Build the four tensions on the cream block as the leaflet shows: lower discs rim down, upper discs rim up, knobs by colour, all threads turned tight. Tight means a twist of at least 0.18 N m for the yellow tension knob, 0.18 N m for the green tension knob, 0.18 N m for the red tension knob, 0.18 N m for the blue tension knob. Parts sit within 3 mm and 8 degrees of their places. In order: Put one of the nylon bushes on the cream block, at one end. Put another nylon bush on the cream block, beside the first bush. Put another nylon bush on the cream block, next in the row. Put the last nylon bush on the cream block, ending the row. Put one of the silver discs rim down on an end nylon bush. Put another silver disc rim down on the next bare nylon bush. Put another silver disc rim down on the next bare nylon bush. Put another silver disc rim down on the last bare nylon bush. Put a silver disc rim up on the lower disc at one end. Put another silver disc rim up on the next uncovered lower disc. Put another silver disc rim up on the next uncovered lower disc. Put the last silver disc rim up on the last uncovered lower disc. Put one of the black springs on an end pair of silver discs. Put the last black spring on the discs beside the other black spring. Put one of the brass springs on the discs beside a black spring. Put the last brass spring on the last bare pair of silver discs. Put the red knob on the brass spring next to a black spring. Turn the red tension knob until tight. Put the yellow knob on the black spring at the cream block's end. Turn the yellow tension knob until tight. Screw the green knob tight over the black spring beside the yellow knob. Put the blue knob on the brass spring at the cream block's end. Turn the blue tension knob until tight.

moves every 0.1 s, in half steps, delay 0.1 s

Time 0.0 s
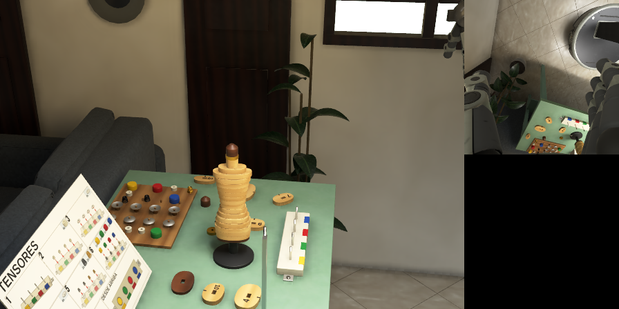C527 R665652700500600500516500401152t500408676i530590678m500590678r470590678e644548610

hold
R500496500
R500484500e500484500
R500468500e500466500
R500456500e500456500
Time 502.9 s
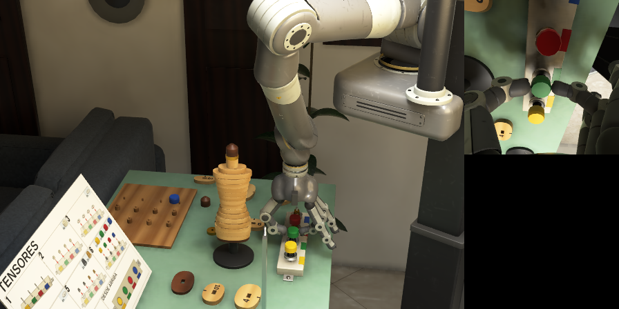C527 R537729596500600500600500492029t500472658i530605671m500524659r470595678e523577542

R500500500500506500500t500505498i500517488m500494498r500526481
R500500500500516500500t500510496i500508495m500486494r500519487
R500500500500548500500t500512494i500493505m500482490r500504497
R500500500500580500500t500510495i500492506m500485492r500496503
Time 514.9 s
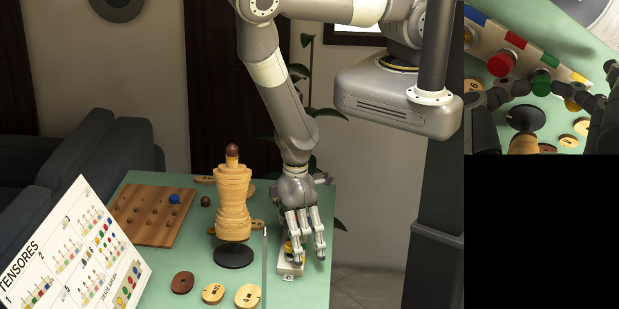C527 R537729595500600499533500406025t500474658i530599674m500523660r470602673e512569565

R502500501502450501500t500498500m500502500
R502500501502418501500
R501500498500406500500
R500500500500404500500
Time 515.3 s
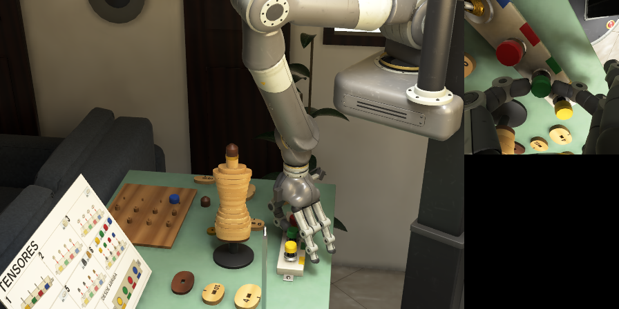C527 R537729595500600500571500429029t500472658i530600675m500525660r470603673e515571557

R498500499499404502500
R500500500499412502500
R500500500502448501500
R500500500502484501500t500500499
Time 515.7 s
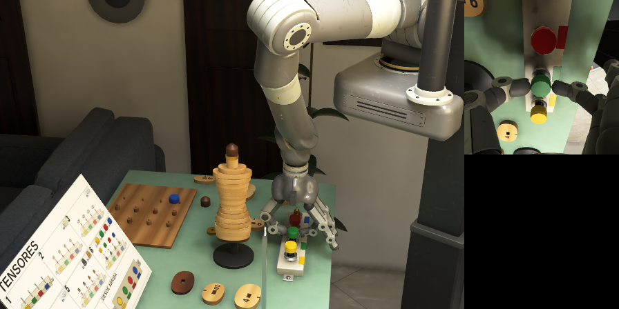C527 R537729595500600500599500489029t500472658i530600675m500525660r470602673e523577542

R500500500
hold
Rt500504500i500525482m500497500r500522484
R502500501500506500500t500503499i500523484m500495498r500521485
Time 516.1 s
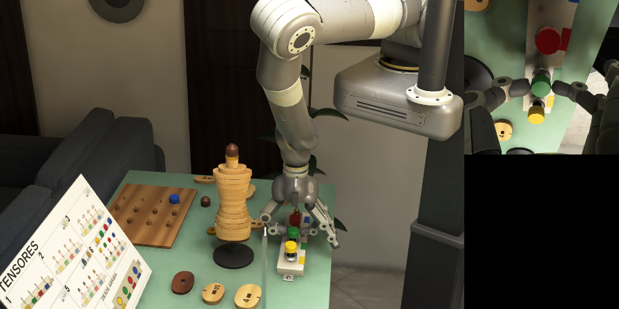C527 R537729595500600500600500492029t500472657i530600674m500525660r470603673e525578540

R501500503500516500500t500508498i500514490m500488495r500512491
R502500501500548500500t500509496i500494504m500486493r500498501
R500498500500580500500i500492506m500488494r500492506
R499498502498592499500t500509497i500492505m500488495r500492506
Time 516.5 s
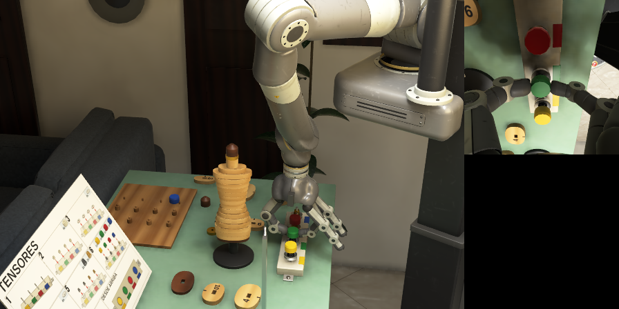C527 R537729595500600500594500466024t500474657i530615664m500521659r470617663e522577544

R501498503498594499500t500508497i500492505m500490495r500492505
R502498501500594500500t500507498i500492505m500491496r500492505
R502498501500588500500t500506498i500492504m500492496r500492505e476482560
R502498501500554500500t500505498i500492504m500493497r500492505
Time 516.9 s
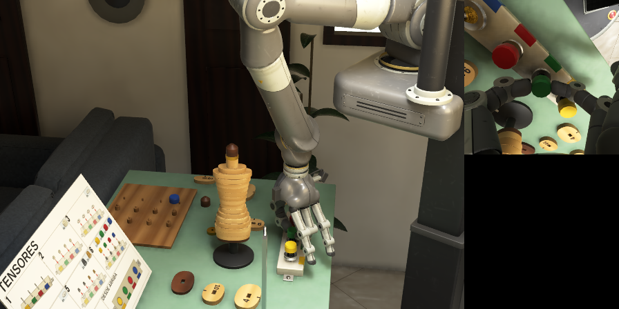C527 R537729595499600500547500412024t500475657i530606670m500522660r470608669e514571559

Rt500504499i500493504m500494498r500492505
Rt500503499m500494498r500493503
R502500501498498499500i500496503m500495498
Ri500496502r500497501
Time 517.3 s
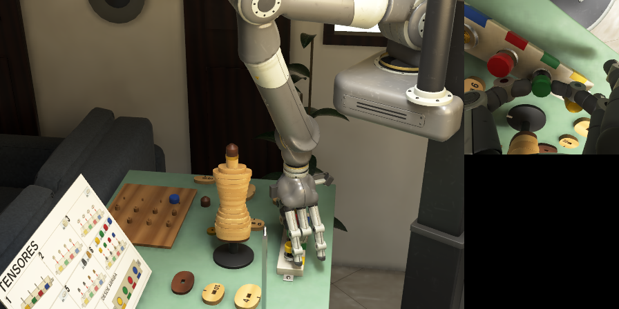C527 R537729595500600500533500405025t500474658i530598674m500523660r470598675e512569564

Rt500503499i500498501
Rt500502499m500496498
R502500501500492500500t500501500i500501499m500499500
R502500501500482500500t500499500i500502499m500501500
R502500501500450500500t500498500m500502500
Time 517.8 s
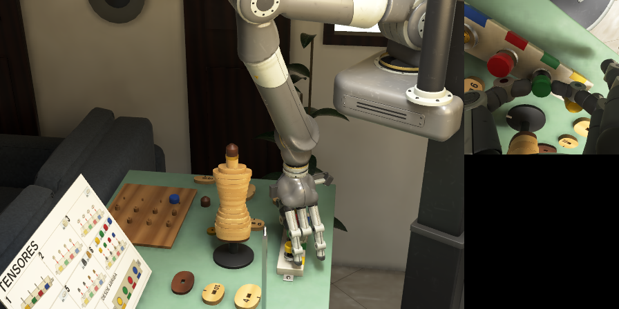C527 R537729595500600500534500406025t500474658i530596676m500523660r470597675e512569564

R500500500500420500500t500498500i500501500
R500500500500406500500
R500500500499404502500t500499500
R500500500499406502500
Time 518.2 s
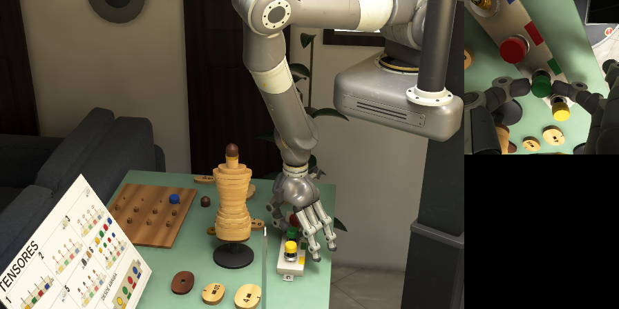C527 R537729595501600500577499436029t500472658i530598675m500525660r470597675e517573554

R500500500502414501500
R499500497501446503500
hold
hold
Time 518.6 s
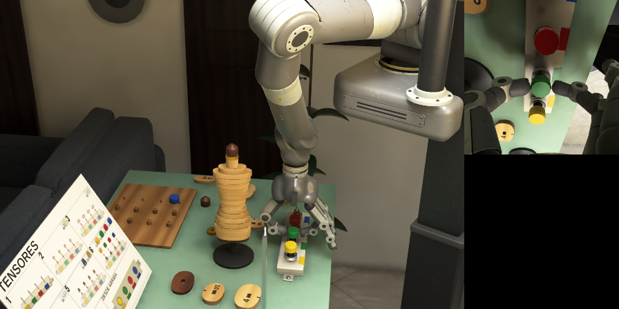C527 R537729595500600500600500491030t500472658i530597675m500525660r470597675e524578541

R501500503
Rt500504500i500527482m500497500r500528482
R501498503500506500500t500504499i500526483m500495498r500526483
R501498503500516500500t500508497i500516490m500489495r500516490e493492508
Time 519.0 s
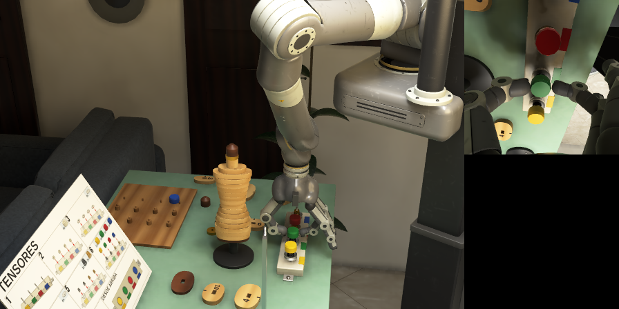C527 R537729595499600500600501492029t500472658i530602673m500525660r470601673e525579540

R502500501500548500500t500509496i500496503m500487493r500496503
R502500501500580500500t500508496i500492506m500488494r500492506e466474554
R501498503498592499500t500509496i500492506m500489495r500492506
R501498503499594497500t500508497i500492505m500490496r500492505
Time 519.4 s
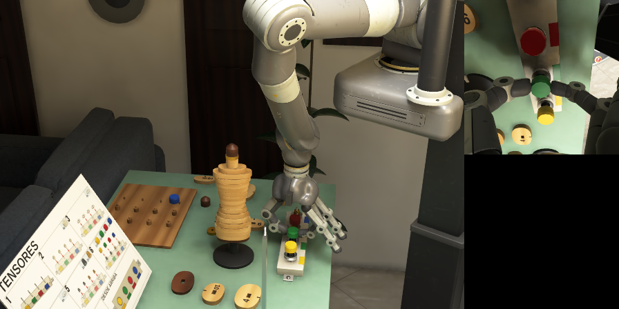C527 R537729595499600500590501457024t500474657i530615665m500521659r470614665e520576547

R501498503501594498500t500507497i500492505m500491496r500492505
R501498503500588500500t500506498i500492505m500492497r500492505
R502498501498554499500t500504498i500492505m500493497r500492505
R502498501498518499500i500493504r500493504
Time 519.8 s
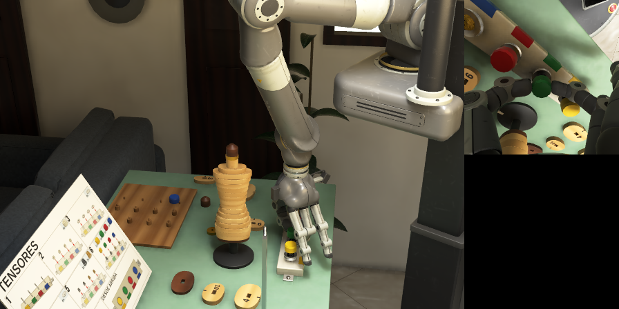C527 R537729595499600500540501409024t500475657i530606671m500522659r470606671e513570562

Rt500503499m500494498
Ri500498501m500495498
Rt500502499i500499500m500496498
R501500503500492500500t500501499i500501500m500498499r500501500
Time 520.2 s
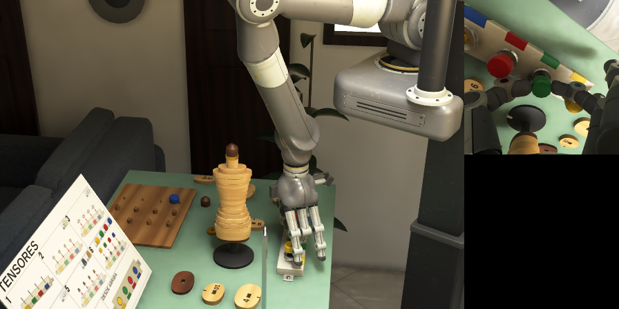C527 R537729595500600500532500405024t500475658i530600675m500522660r470599675e512569565

R501500503500482500500t500499500m500501500e507506479
R502500501500450500500t500498500m500502500
R502500501500418500500t500498500
R500500500500406500500
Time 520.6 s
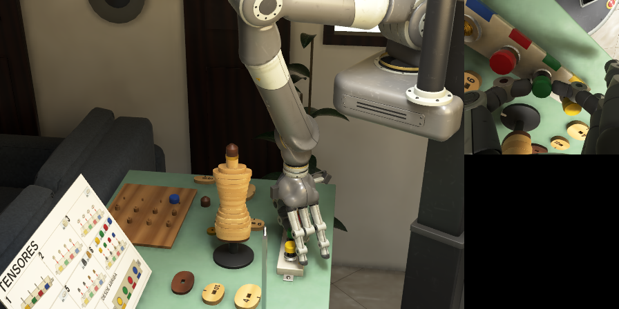C527 R537729596500600500550500413027t500474658i530601674m500524660r470600675e513571560

R498500499499404502500t500499500
R498500499499406502500
R500500500502414501500
R501500498502446501500
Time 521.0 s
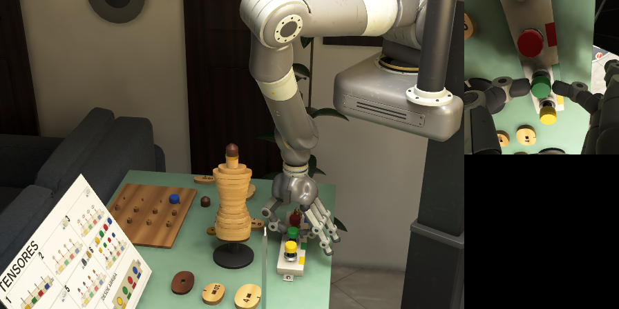C527 R537729596500600499595499468029t500472657i530601675m500525660r470600675e521576546

R501500498499482502500
hold
hold
R502500501500506500500t500504500i500524482m500497500r500524482
